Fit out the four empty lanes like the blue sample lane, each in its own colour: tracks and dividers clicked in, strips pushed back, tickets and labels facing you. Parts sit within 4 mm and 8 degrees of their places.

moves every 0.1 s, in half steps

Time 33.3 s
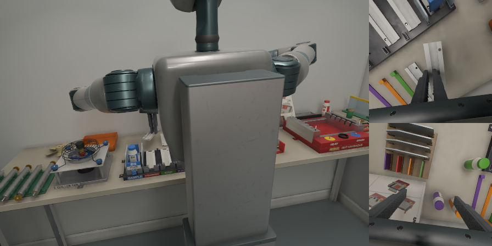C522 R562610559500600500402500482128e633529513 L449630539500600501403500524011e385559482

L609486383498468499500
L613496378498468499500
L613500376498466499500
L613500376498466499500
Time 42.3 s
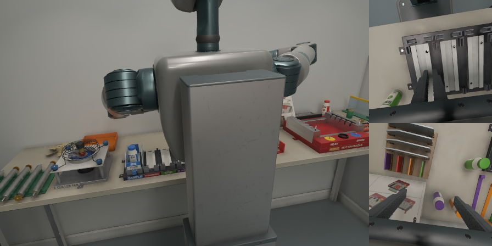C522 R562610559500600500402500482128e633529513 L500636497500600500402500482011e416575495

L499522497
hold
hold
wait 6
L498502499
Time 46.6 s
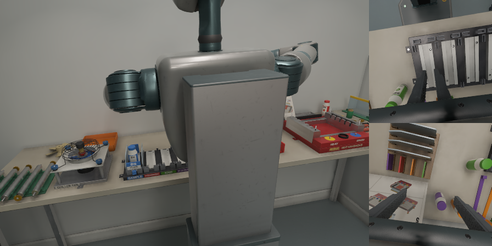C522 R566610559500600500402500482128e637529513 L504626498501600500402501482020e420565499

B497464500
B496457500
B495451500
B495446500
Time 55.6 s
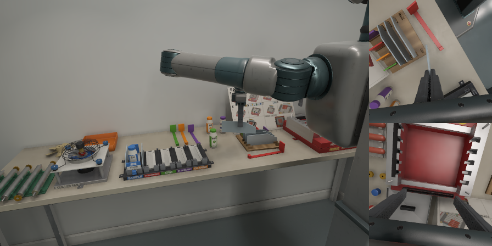C522 R682610570500600500402500482128e753529524 L559612507501600500470501405003e484526471

L346498474499546502500e424510353
L346498474499546502500e440512358
L348500474499546502500e452516365
L348500474501548503500e462518368
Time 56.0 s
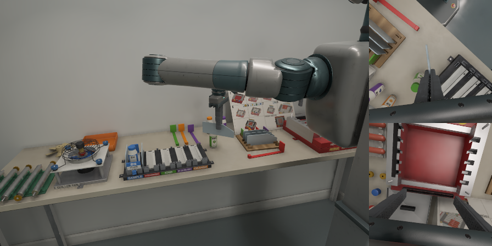C522 R682610570500600500402500482128e753529524 L532612503501600500445500416003e472528445

L348498474501548503500e472518376
L346498474501548503500
L346498474499546502500
L346498474499546502500
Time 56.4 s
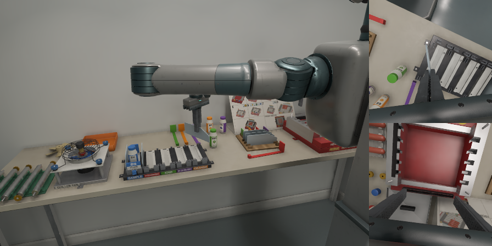C522 R682610570500600500402500482128e753529524 L505612499501600500424501435003e467532423

L348498474499546502500
L347498476501546503500
L347500476501546503500
L352512476501546503500
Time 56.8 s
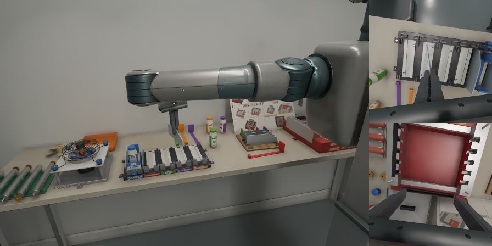C522 R682610570500600500402500482128e753529524 L478613494501600500409501459003e467535410

L364534478501542504500
L390554483501536504500
L426568489501524504500
L457570496501514504500
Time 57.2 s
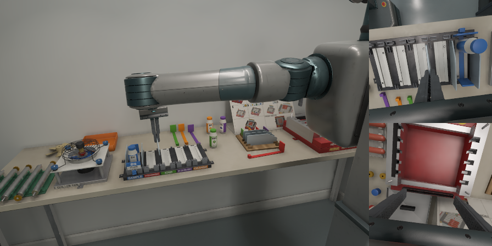C522 R682610570500600500402500482128e753529524 L457621491501600500402501479003e467536407

L481560500
L496544501
L502524501
hold
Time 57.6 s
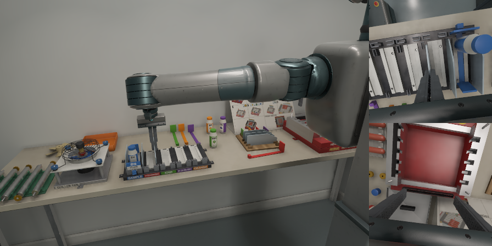C522 R682610570500600500402500482128e753529524 L454630491499600500402499482003e467537410

hold
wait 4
L504496499
hold
hold
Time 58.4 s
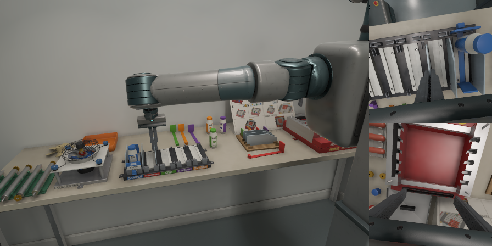C522 R682610570500600500402500482128e753529524 L454630491499600500402499482003e467537410

L503496499
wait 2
L513498494501502498500
L523502489
L521508488501500498500
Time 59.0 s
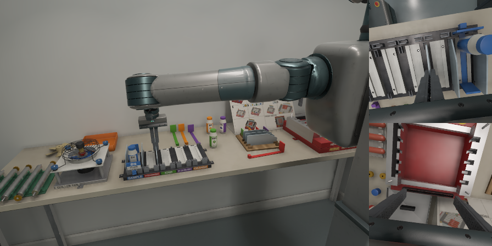C522 R682610570500600500402500482128e753529524 L456631490500600500401500483003e467537409

L513512492
L506516496
L503520499
L501522498
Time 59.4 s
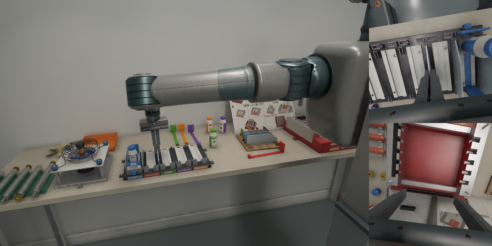C522 R682610570500600500402500482128e753529524 L457634490501600500402501482003e467538409

L501522498500500500500
L501522498
L500526500
L501528498
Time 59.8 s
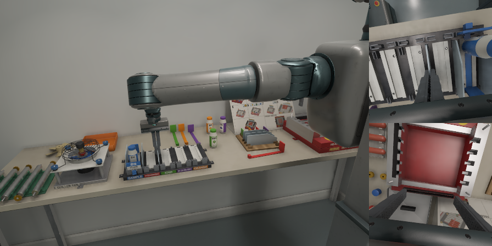C522 R683610570500600500402500482128e753529524 L457635489500600500402500482003e467538411

hold
L499528497
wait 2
L499512497
L499500497501500498513
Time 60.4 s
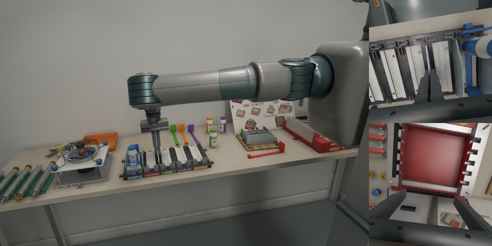C522 R683610570500600500402500482128e753529525 L457635489500600500402500482003e467538411

L501496498
L501492498
hold
L504490495
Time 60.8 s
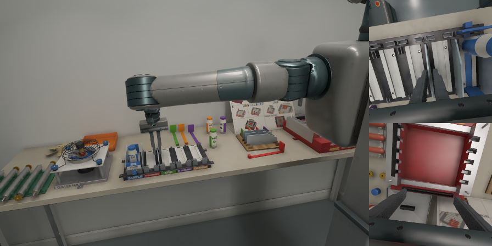C522 R682610570500600500402500482128e753529524 L457635490501600500402501482016e467538410

L503480499
L502466501
L502444501
L508430501
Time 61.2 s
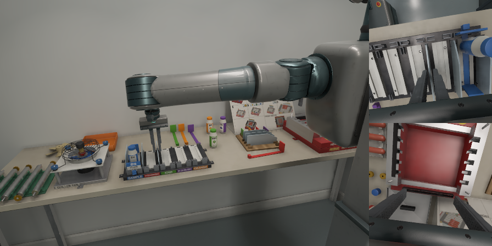C522 R682610570500600500402500482128e753529524 L457632490501600500402501482016e467537408

L530438504500492500500
L556462509500484500500
L591484517500472500500
L620496525500464500500
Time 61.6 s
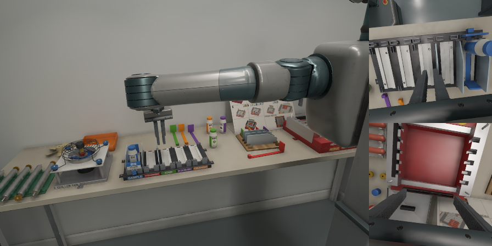C522 R682610570500600500402500482128e753529524 L465622491501600501403501474016e467537407

L642502531500458500500
Re495502502 L652502532498456499500e500494568
L655502531498454499500e501494583
L654502533501452498500e503492594
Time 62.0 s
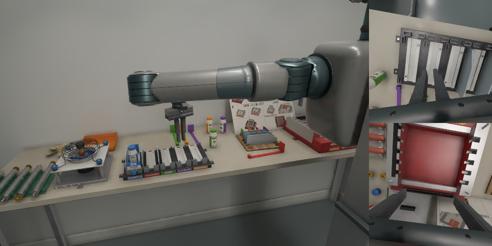C522 R682610570500600500402500482128e753529524 L490623497500600500413500450016e467536417

L655504531501452498500e509494601
L653504530501452498500
L655502531501454498500
L654502533501454498500
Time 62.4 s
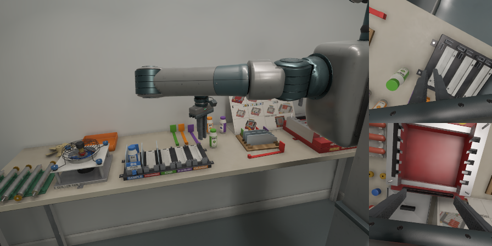C522 R682610570500600500402500482128e753529524 L517624503500600500431500427016e469535436

L654502533501454498500e538500638
L653504530501452498500
L653502530501452498500
L653502530501452498500
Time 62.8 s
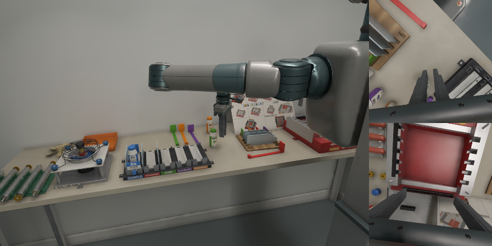C522 R682610570500600500402500482128e753529524 L544625509500600501454500411016e477536460

L652502532501454498500e586514642
L652502532501454498500e596516637
L652502532500454500500e606518633
L653502530501452498500e614518623
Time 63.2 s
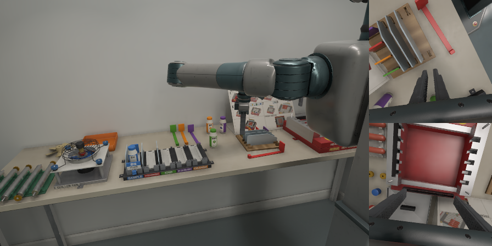C522 R682610570500600500402500482128e753529524 L570625515499600500481500402016e494539485

L644502529501454498500
L631500527501460498500
L599498520501470498500
L566498512501480498500
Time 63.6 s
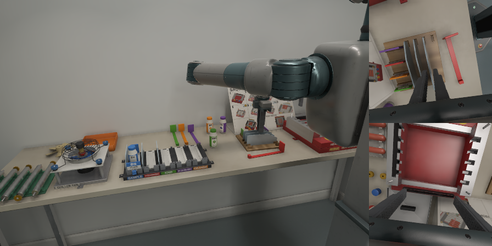C522 R683610570500600500402500482128e753529524 L594626520499600500506500400016e513542502

L532500505501488498500
hold
hold
R499498497 L499498497
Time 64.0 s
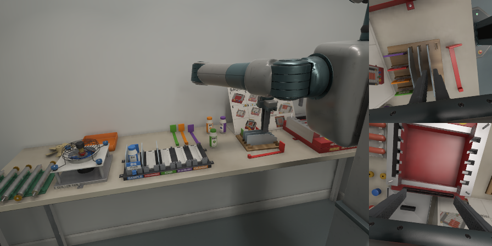C522 R683610570500600500402500482128e753529524 L598626521500600500511500401016e516543504

hold
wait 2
L497500497
hold
hold
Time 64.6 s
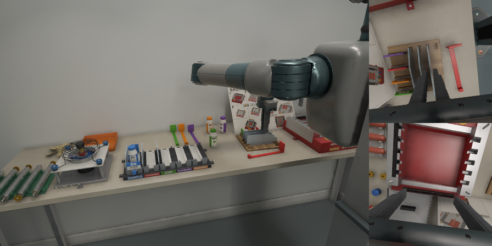C522 R683610570500600500402500482128e753529524 L598626521500600500511500401016e516543504

hold
L499512496
L499526496
L499544496
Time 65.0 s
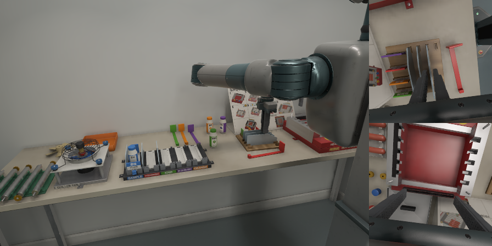C522 R683610570500600500402500482128e753529524 L598629521500600500511500401016e516544504

L499550497
L499548497
L499538497
L499522497
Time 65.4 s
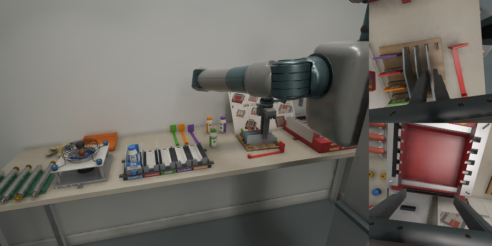C522 R683610570500600500402500482128e753529524 L598637521500600500511500401016e517550504

hold
hold
hold
L499498497500500500484
hold
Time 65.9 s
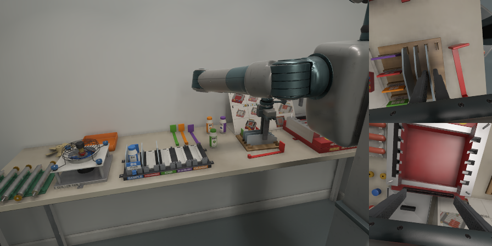C522 R683610570500600500402500482128e753529524 L598638521500600500511500401003e517551504

hold
hold
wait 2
L499480497
L499460497
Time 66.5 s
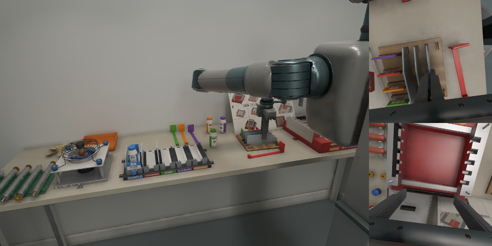C522 R683610570500600500402500482128e753529524 L598637521500600500511500401003e517550504

L495424496500502500500e493448502
L483396494500506500500e480424495
L453378488500516500500
L422378481500528500500
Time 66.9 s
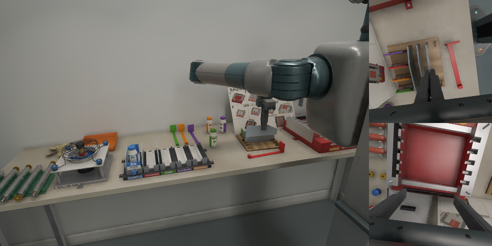C522 R683610570500600500402500482128e753529524 L595621520500600500507500400003e513539503

L385398472499538502500
L359426466499548502500
L346460461497552501500e380474375
L342482462497554501500
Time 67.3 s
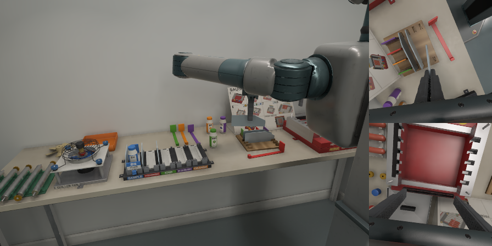C522 R683610570500600500402500482128e753529524 L573607515500600501480501402003e494530485

L341496463499556502500
L342500462499556502500
L342500462499556502500e423508352
L340498461499556502500e437506353
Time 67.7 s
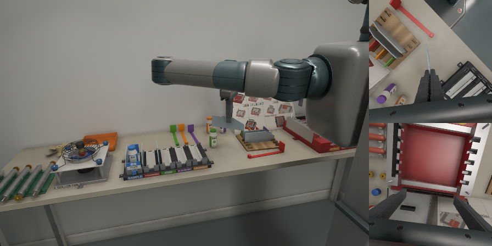C522 R682610570500600500402500482128e753529524 L545607509501600500449500414003e477531459

L340498461499556502500e449506355
L342500462501556503500e462510362
L341498463502556501500e472514369
L341498463501556503500e482512381
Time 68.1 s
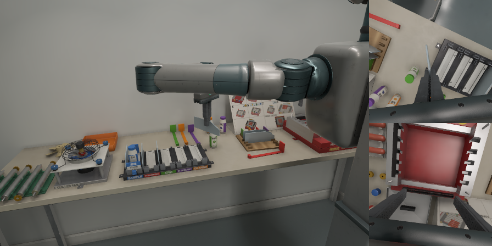C522 R682610570500600500402500482128e753529524 L517607503501600500423501436003e468532432

L341508463499558502500e488512394
L346522463499556502500e494512413
L353548466499554502500
L367574468501548503500
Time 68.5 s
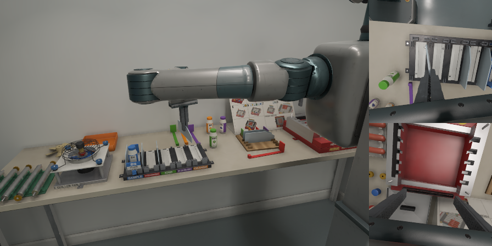C522 R682610570500600500402500482128e753529524 L489610496501600500406501465003e467535414

L398594477501538503500
L433600485501526503500
L467580493
L490554499
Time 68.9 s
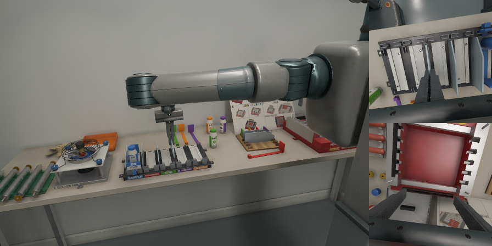C522 R682610570500600500402500482128e753529524 L475627493501600500402501482003e467537411

L501526498
hold
hold
hold
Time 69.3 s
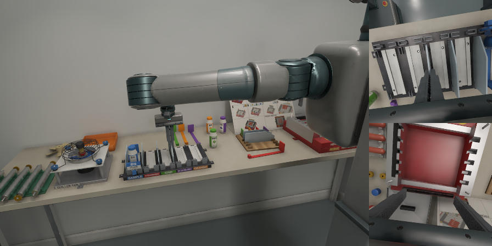C522 R682610570500600500402500482128e753529524 L474631493500600500402500483003e467538411

hold
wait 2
L504496501
L506496502
hold
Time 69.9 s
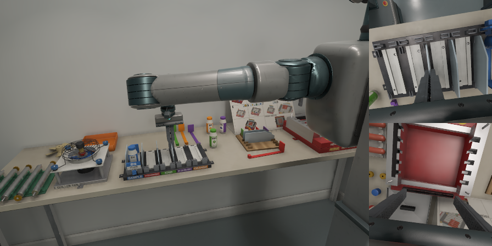C522 R682610570500600500402500482128e753529524 L475630493500600500402500483003e467538412

L504496499
hold
hold
L508500496
L510504495
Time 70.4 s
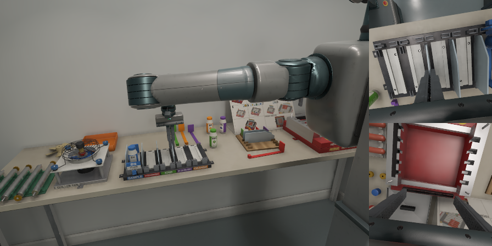C522 R682610570500600500402500482128e753529524 L475631493500600500402500482003e467538412

L510508495
L508512496
L505516498
L503520499
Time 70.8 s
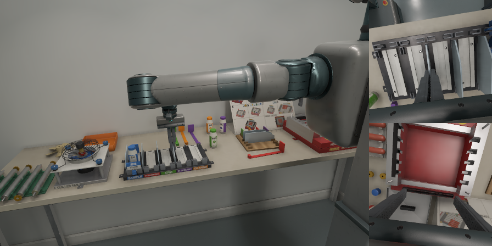C522 R682610570500600500402500482128e753529524 L476633493500600501402500482003e467538412

L503522499
L503526499
L503522499
L503526499
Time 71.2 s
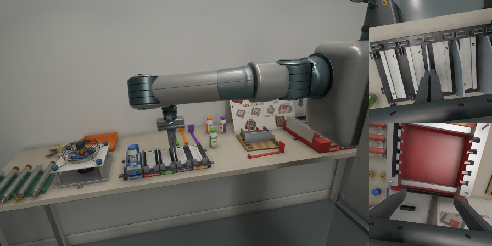C522 R683610570500600500402500482128e753529524 L476635493500600500402500482003e467539413

L503528499
hold
hold
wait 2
L503514499
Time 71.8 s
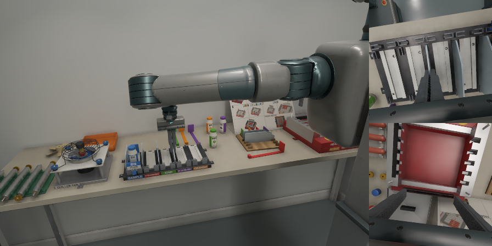C522 R683610570500600500402500482128e753529525 L476635493500600500402500482003e467539414

L503500499503500499513
L503498499
hold
hold
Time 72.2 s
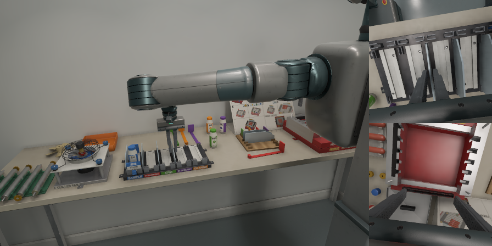C522 R682610570500600500402500482128e753529524 L476636493500600500402501482016e467539413

L504488495
L503476497
L503462499
L504440501
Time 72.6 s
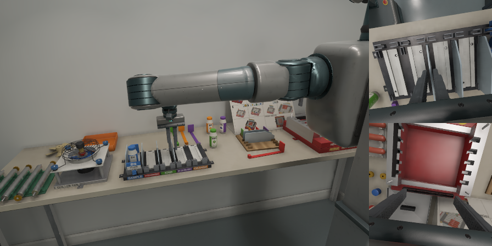C522 R682610570500600500402500482128e753529524 L476631493500600501402501482016e467538412

L510430501500496500500
L535442508500488500500
L568466517498476499500
L606488529498464499500e499496563
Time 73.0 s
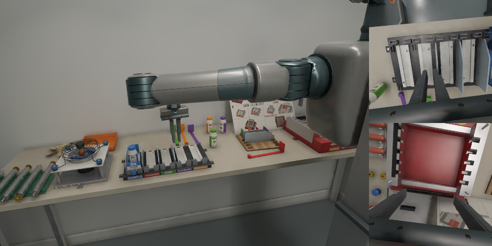C522 R682610570500600500402500482128e753529524 L483623495500600501404501473016e467537412

L635500539498454499500e499494587
L652504543500448500500
L658504545500444500500
L661502544500442500500
